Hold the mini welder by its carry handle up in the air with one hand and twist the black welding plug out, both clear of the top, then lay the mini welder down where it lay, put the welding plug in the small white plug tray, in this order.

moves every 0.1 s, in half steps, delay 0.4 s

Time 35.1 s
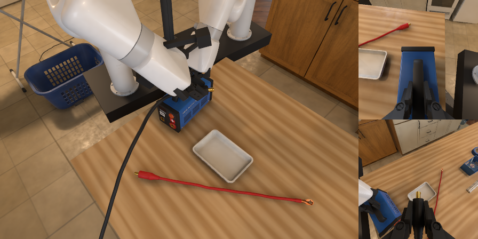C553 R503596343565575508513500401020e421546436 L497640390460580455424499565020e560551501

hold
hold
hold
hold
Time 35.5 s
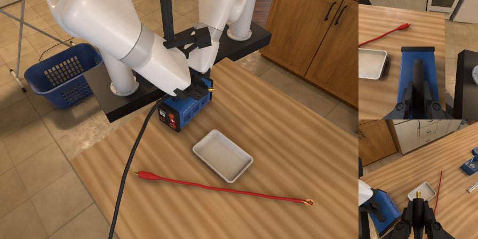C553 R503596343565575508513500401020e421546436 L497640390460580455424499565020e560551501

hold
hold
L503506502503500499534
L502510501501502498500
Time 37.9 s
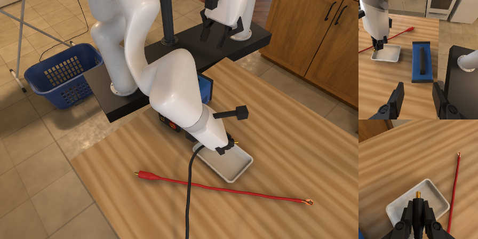C553 R524649339555583508514500401020e447551419 L517612406460580456425499566054e563547534

hold
hold
hold
R500504500
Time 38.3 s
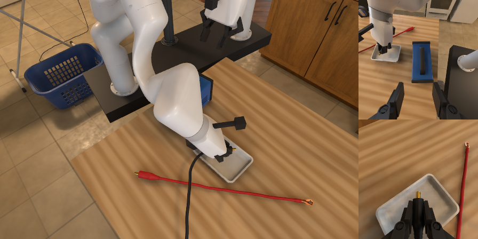C553 R524658339554584508513500401020e451553415 L517612406461581456425499566054e563547534

R498510499
R498520499
R498528499
R499534502
R499534502
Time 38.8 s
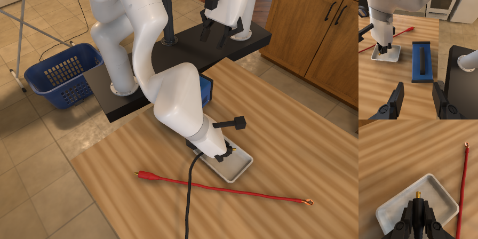C553 R524658339554584507513500401020e451553415 L517612406461581456425499566054e563547534

R498526499
R498518499500500500517
hold
hold
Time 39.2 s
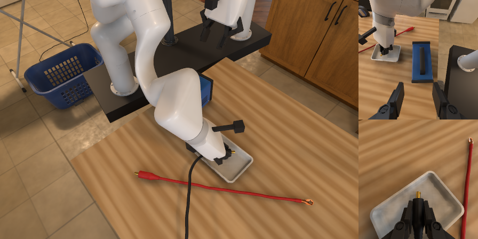C553 R524663339554584507514500401020e453555413 L517612406461581456425499566054e563547534

hold
hold
hold
R500488500
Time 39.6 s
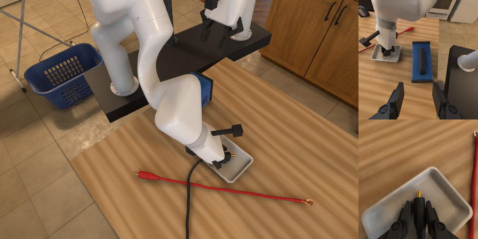C553 R524666339554584508513500401029e455556412 L517612406461581456425499566054e563547534

R499474502
R495448504
R490430510500500500516
R484412516
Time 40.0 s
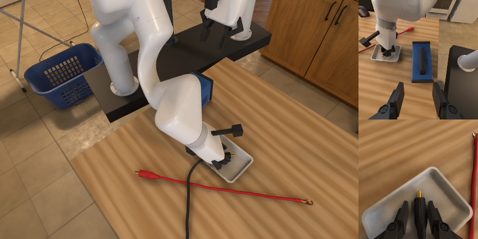C553 R524666339554584508513500401037e455556412 L517612406461581456425499566054e563547534

R478404522
R472408530
R467410534
R464420540
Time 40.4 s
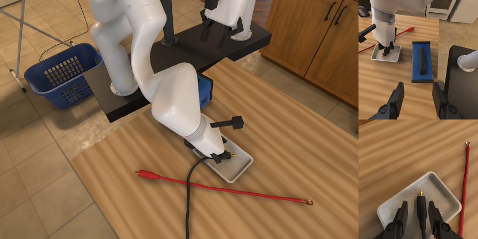C553 R523656340554584507513500401046e450553416 L517612406461581456425499566054e563547534

R464430540
R472448530
R479466521
R489484512
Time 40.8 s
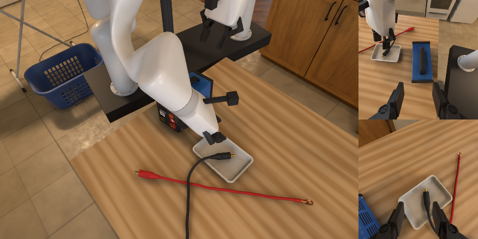C553 R517639346554584507513500401053e438548425 L517612406460581456425499566054e563547534

hold
hold
hold
hold
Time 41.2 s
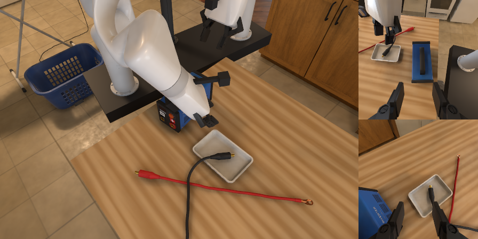C553 R512630351554584507513500401053e427546433 L517612406460581456425499566054e563547534

hold
hold
hold
hold
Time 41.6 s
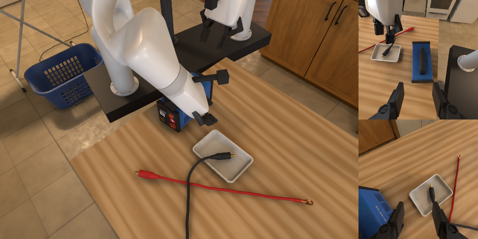C553 R512629351554584507513500401053e426546434 L517612406461581456425499566054e563547534

hold
hold
hold
hold
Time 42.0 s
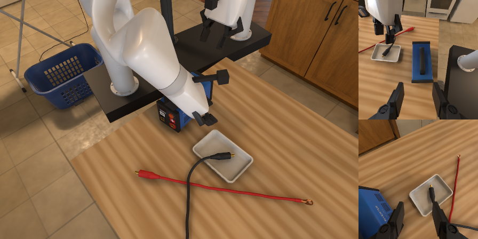C553 R512629351554584507513500401053e426546433 L517612406461581456425499566054e563547534

done
